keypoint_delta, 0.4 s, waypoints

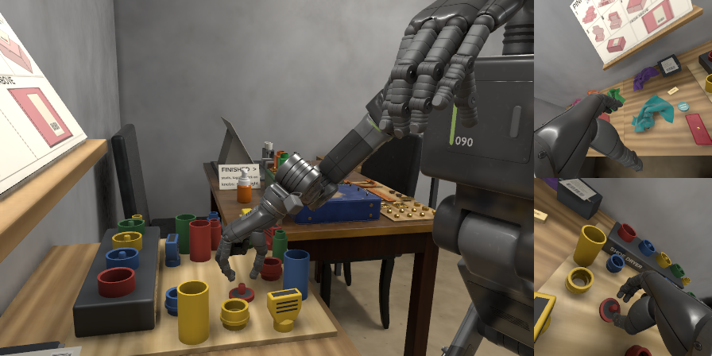R -41 368 752, -1 100 0, -100 -1 -5, 28, tips 15 25 124, 24 68 125, 6 68 126, -10 40 66, -21 39 60. L 163 28 399, 0 100 0, 84 0 55, 96, tips 15 12 123, 21 -106 124, 4 -106 125, -13 -107 122, -28 -104 102. Base. Camera 434, 0 22 97, 100 -2 0

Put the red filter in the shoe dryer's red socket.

R500506500504500500496500500t500501500i500499500m500498500r500500500l500500500 L499500500501500500501500500 B500500500
